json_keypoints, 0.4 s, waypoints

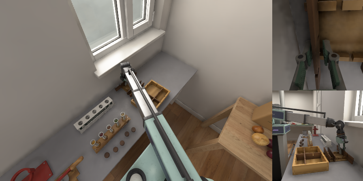R 388 724 33, 0 13 -99, 0 -99 -13, 20. Base. Head 44 57. Camera 6 218 856, 40 38 -84, 69 -73 0
{"arm": {"points": [387.4, 708.4, 152.1, 387.6, 744.3, 35.9, 387.6, 704.7, 30.5]}, "base": [0.0, 0.0, 0.000], "head": [0.760, 0.993]}

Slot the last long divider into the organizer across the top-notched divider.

{"arm": {"points": [387.4, 708.3, 152.2, 387.7, 735.5, 34.8, 387.6, 713.4, 31.8]}, "base": [-0.2, 0.0, 0.000]}
